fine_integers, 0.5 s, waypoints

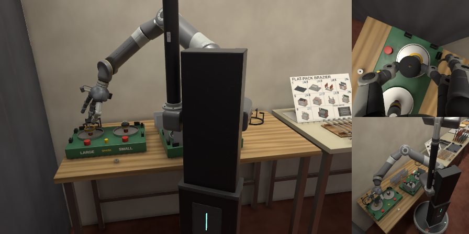R 117 697 171, -26 30 -92, 66 75 6, 49, tips 0 -38 176, 30 95 176, 0 34 178, -30 95 176. Base. Camera -921 -193 656, 87 35 -36, 36 -93 -3
11713,69700,17104,-9594,-25966,-2822,4856,0,-3777,17573,3034,9514,17593,0,3409,17754,-3034,9493,17577,0,0,0

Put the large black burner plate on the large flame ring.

12224,72040,15366,-8171,-22899,-3379,3361,0,-2245,17193,3034,9477,17610,0,1031,17062,-3034,9507,17543,0,2,1
